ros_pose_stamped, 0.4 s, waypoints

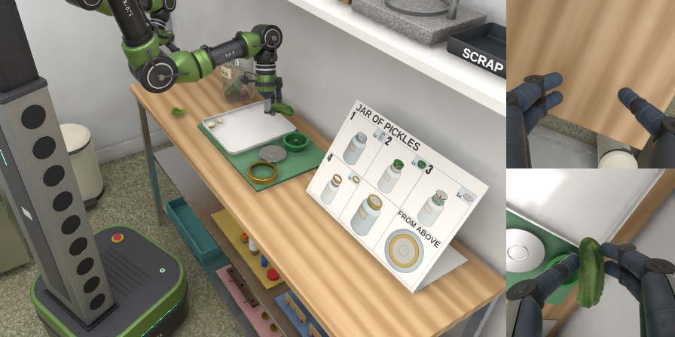R 506 -382 131, 36 4 -93, 86 39 34, 21, tips 0 -19 146, 12 18 147, -12 20 148. L 559 164 78, 3 -27 -96, -100 3 -4, 60, tips 0 39 145, 12 -38 147, -12 -38 147. Base. Camera -541 -1151 934, 60 49 -63, 63 -78 -1
right_pose: {position: {x: 0.5062, y: -0.3825, z: 0.1310}, orientation: {x: 0.542, y: 0.820, z: 0.115, w: 0.142}}
right_gripper: {position: 0.0214}
right_thumb: {thumb_x: 0.0000, thumb_y: -0.0192, thumb_z: 0.1462}
right_index: {index_x: 0.0115, index_y: 0.0185, index_z: 0.1472}
right_middle: {middle_x: -0.0115, middle_y: 0.0202, middle_z: 0.1475}
left_pose: {position: {x: 0.5590, y: 0.1644, z: 0.0779}, orientation: {x: 0.686, y: -0.714, z: 0.111, w: 0.084}}
left_gripper: {position: 0.0601}
left_thumb: {thumb_x: 0.0000, thumb_y: 0.0391, thumb_z: 0.1454}
left_index: {index_x: 0.0115, index_y: -0.0381, index_z: 0.1468}
left_middle: {middle_x: -0.0115, middle_y: -0.0381, middle_z: 0.1468}
base: {forward: 0.0000, left: 0.0000, turn_left: 0.000}

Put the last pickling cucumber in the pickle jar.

right_pose: {position: {x: 0.5368, y: -0.3151, z: 0.2026}, orientation: {x: 0.660, y: 0.676, z: 0.282, w: 0.168}}
right_gripper: {position: 0.0066}
right_thumb: {thumb_x: 0.0000, thumb_y: -0.0066, thumb_z: 0.1421}
right_index: {index_x: 0.0115, index_y: 0.0087, index_z: 0.1445}
right_middle: {middle_x: -0.0115, middle_y: 0.0091, middle_z: 0.1446}
left_pose: {position: {x: 0.5589, y: 0.1644, z: 0.0779}, orientation: {x: 0.686, y: -0.714, z: 0.112, w: 0.084}}
left_gripper: {position: 0.0606}
left_thumb: {thumb_x: 0.0000, thumb_y: 0.0394, thumb_z: 0.1454}
left_index: {index_x: 0.0115, index_y: -0.0384, index_z: 0.1468}
left_middle: {middle_x: -0.0115, middle_y: -0.0384, middle_z: 0.1468}
base: {forward: 0.0001, left: -0.0001, turn_left: 0.000}
